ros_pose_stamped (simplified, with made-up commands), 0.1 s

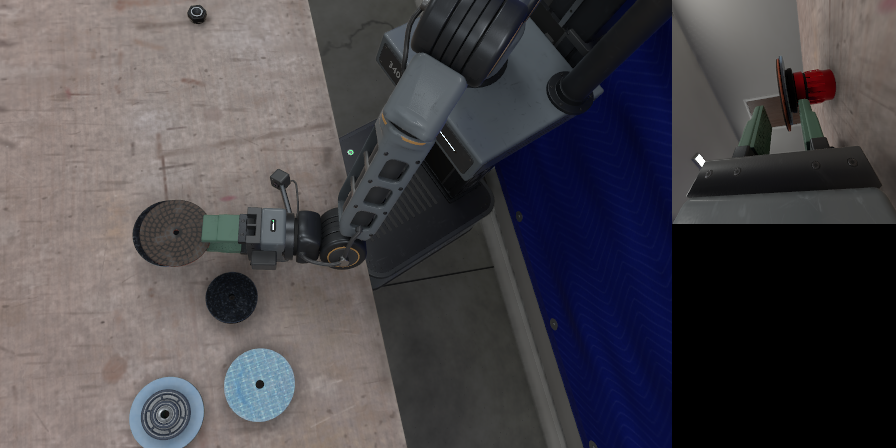R 628 91 70, 84 -54 -2, -2 1 -100, 36. Camera 687 328 799, -28 -20 -94, -83 54 14
pose: {position: {x: 0.6281, y: 0.0906, z: 0.0701}, orientation: {x: -0.342, y: 0.627, z: -0.615, w: 0.333}}
gripper: {position: 0.0364}

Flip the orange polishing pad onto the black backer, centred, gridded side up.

pose: {position: {x: 0.6202, y: 0.0958, z: 0.0710}, orientation: {x: -0.342, y: 0.627, z: -0.615, w: 0.333}}
